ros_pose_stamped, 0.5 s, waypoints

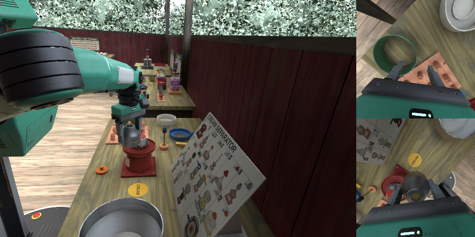R 473 -108 198, 0 -1 -100, -70 -72 1, 68. L 462 469 78, 0 0 -100, 66 -75 0, 67. Base. Camera 533 -791 537, 15 92 -37, 99 -13 6
right_pose: {position: {x: 0.4726, y: -0.1078, z: 0.1980}, orientation: {x: 0.927, y: -0.375, z: 0.003, w: 0.005}}
right_gripper: {position: 0.0685}
left_pose: {position: {x: 0.4617, y: 0.4685, z: 0.0785}, orientation: {x: -0.936, y: -0.351, z: 0.001, w: 0.002}}
left_gripper: {position: 0.0669}
base: {forward: 0.0000, left: 0.0000, turn_left: 0.000}

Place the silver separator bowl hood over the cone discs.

right_pose: {position: {x: 0.4945, y: -0.0089, z: 0.2414}, orientation: {x: 0.927, y: -0.375, z: 0.004, w: 0.003}}
right_gripper: {position: 0.0643}
left_pose: {position: {x: 0.4616, y: 0.4686, z: 0.0781}, orientation: {x: -0.936, y: -0.351, z: 0.001, w: 0.002}}
